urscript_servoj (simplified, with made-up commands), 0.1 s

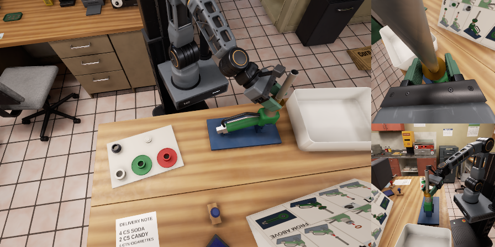R joints -9 -8 126 84 25 82, 495 148 213, 70 53 -47, 61 -79 1, 50. Torso joints 428. Base. Camera 731 -245 741, -46 15 -87, 39 92 -5
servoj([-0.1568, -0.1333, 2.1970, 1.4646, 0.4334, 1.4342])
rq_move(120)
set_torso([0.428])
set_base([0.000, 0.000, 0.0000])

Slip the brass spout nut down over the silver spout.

servoj([-0.3636, -0.1667, 2.2274, 1.6360, -0.0887, 1.5570])
rq_move(144)
set_base([0.000, 0.000, 0.0002])
